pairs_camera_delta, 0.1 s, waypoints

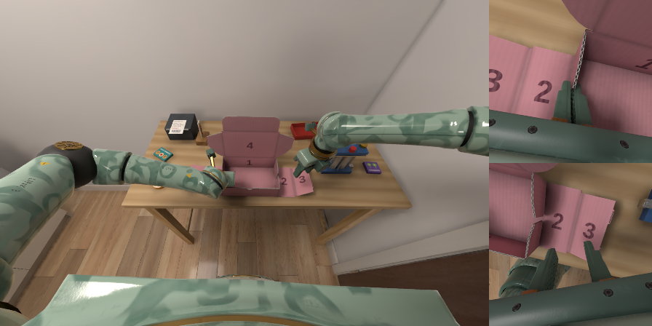R 200 30 585, -11 53 84, 91 -29 30, 39. L -86 50 664, 1 -1 100, 100 2 -1, 2. Base. Head 2 53. Camera 1409, 0 -60 -80

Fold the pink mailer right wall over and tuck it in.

R: position x=+40 y=+6 z=+8 rotation rx=+0.0 ry=+8.0 rz=+15.6 grip=-39 | L: position x=-1 y=+0 z=+1 rotation rx=-0.3 ry=+0.2 rz=+0.3 grip=-2 | base forward=+0 left=+0 turn_left=+0.0 | head pan=-0.7 tilt=-0.1
